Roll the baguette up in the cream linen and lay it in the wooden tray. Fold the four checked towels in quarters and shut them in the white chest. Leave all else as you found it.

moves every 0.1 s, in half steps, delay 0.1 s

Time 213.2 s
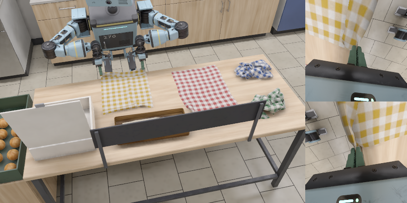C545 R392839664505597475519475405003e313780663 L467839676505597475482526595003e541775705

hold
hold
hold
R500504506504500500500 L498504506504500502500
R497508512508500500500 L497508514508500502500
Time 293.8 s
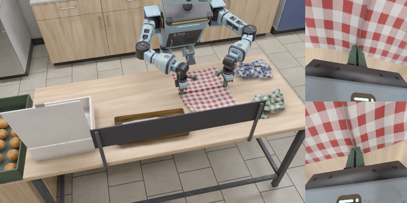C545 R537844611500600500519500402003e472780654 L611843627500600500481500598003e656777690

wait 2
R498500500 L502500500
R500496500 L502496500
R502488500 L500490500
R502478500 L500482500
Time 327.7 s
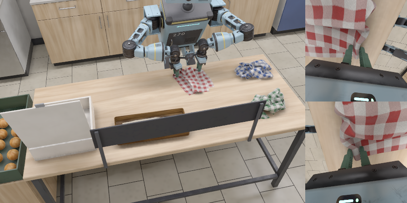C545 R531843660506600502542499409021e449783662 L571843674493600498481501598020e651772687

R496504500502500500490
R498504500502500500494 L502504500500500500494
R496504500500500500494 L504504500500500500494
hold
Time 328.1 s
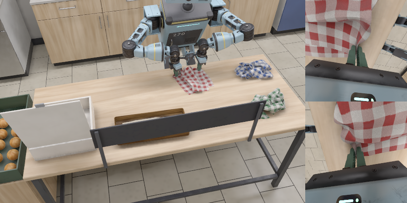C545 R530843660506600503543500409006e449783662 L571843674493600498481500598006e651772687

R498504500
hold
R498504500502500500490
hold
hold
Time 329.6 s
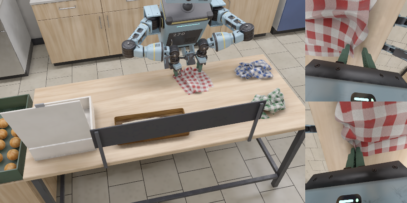C545 R530843660507600503543500410003e448783663 L571843674493600498481500598043e651772687

L498504498500500500517
hold
L498504498500500500512
hold
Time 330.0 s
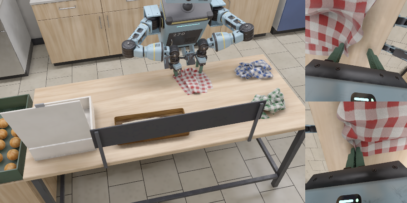C545 R530843660507600503543500410003e448783663 L571843674493600498481501598073e650772687

L498502498
L498496500502500500500
L498490500
L498492500
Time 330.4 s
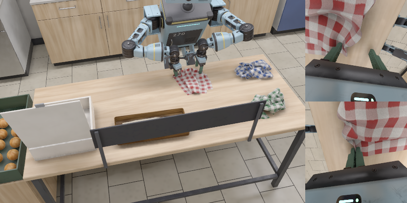C545 R530843660507600503543500410003e448783663 L571842674493600498481500598078e650772686

L498496500
hold
hold
hold
L502498494500500500490
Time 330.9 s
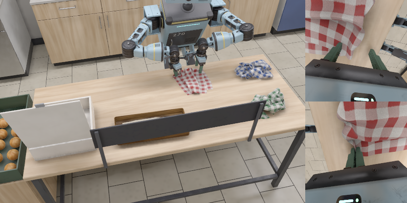C545 R530843660507600503543500410003e448783663 L570841674493600499481500598078e650771686

L507494490500500500480
L511492487
L511494485500500500487
L509504484
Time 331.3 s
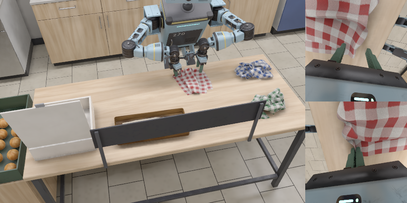C545 R530843660507600503543500410003e448783663 L572840672493600499481500598058e651771687

L509512486
L504514492
L500512496
L500510498
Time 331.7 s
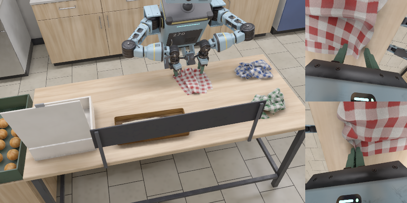C545 R530843660507600503543500410003e448783663 L573842670493600499481500598048e652772687

L500506498
hold
L500504500
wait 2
L502504500500500500492
L502504500500500500483
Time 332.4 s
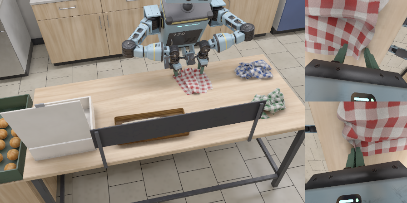C545 R530843660507600503543500410003e448783663 L573843670493600498481500598048e652773687

hold
L504504500502500500500
hold
hold
hold
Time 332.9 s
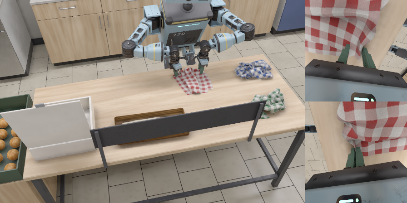C545 R530843660507600503543500410003e448783663 L574843669493600498481501598031e652773688

L500504502502500500490
hold
L502504502502500500490
L502504502502500500490
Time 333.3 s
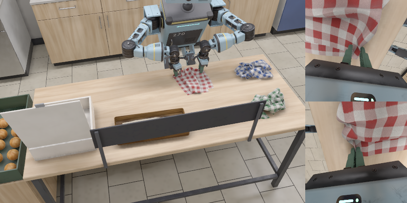C545 R530843660507600503543500410003e448783663 L574843669493600498481500598022e652773688

L502504502500500500494
L504504502500500500494
L504504502502498500494
L502504502
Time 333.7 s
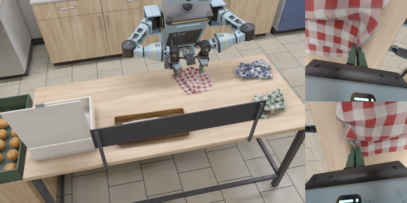C545 R530843660507600503543500410003e448783663 L574843669493600498481501598005e653773688

hold
hold
R498500500 L502500502
R498496500 L502496500
R498490498 L502490498
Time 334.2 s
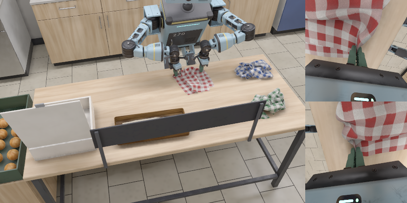C545 R530843660507600503543500410003e448783663 L574843670493600499481500598004e653773688

R496484496 L502482496
R496474492496504502500 L506474494498500498500e502474502
R499464488494506504500 L513466489494500496500
R499454480492508504500 L519454481494500494500
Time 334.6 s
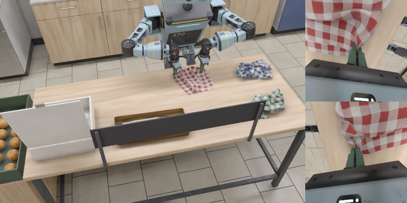C545 R529839659506600502542499409003e448781663 L575839669494600498481501598004e653770688

R500444472492508502500 L523444473494500494500
R500438466492508502500 L528438469494500494500
R500436464492506504500e510462495 L528436467494500494500
R502434460490506503500e512458495 L530434464494500494500
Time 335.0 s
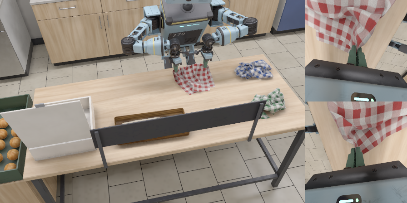C545 R529826652504600495536494407003e449775662 L581826663499600493481507598004e655763690

R502440460490508501500e512464497 L528438463494500494500
R502442458492508500500e508468498 L526442461492500496500
R500444456492506498500 L524446461492500498500
R502446454490506497500 L526446457490500497500
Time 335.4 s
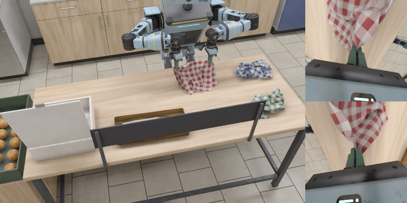C545 R529812643503599488531488406003e451767661 L587812654502599488481512597004e657755693

R503444450490506497500 L527444453490500497500e503470512
R503446446490506497500 L527446451490500497500
R503446444490506497500 L527446449490500497500
R505448442490506497500 L527448447490500497500
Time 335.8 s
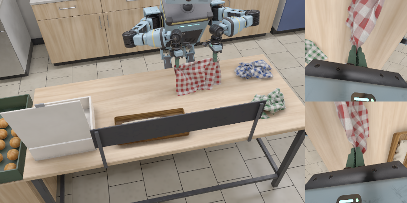C545 R530800632504598481527481406003e453762661 L593800644504598481481519596004e657750695

R505448442490506497500 L527448447490500499500
R505450442490506495500 L527452447490500499500
R507454442490506495500 L525456447490500497500
R507460442490506497500e522476497 L523458447490500497500e486484497
